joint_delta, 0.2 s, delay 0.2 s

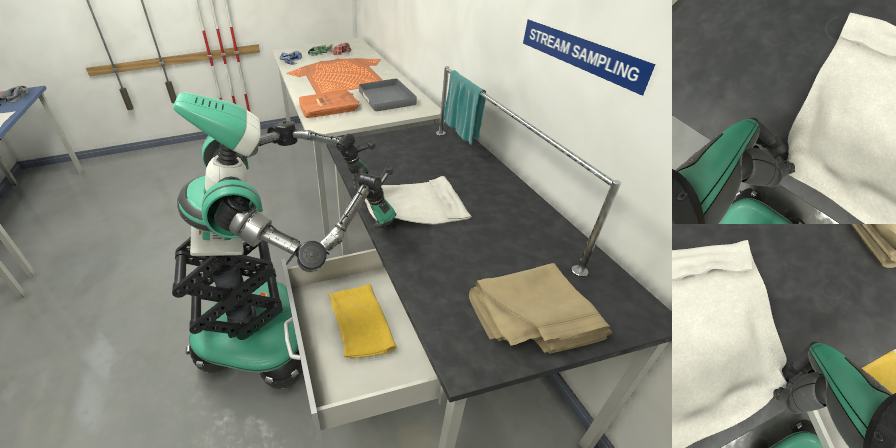R joints 70 35 -39 92 52 -101 94, 615 -165 844, -7 56 -83, 57 -66 -49, 0, tips 14 36 125, 21 50 125, 4 49 126, -13 47 121, -28 49 110. L joints 98 32 -80 88 71 -85 116, 616 55 843, -5 -55 -83, -56 -68 48, 0, tips 16 -38 125, 22 -53 126, 7 -53 127, -13 -47 122, -27 -49 110. Torso joints 142. Base. Camera 199 -1361 1830, 15 77 -62, 97 -25 -7

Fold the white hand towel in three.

R500500500500500500500515t500490500i501517500m500517500r499521500l500522500 L498503502502502503500516t499512500i499486500m497484500r499479500l500482500 B500500500
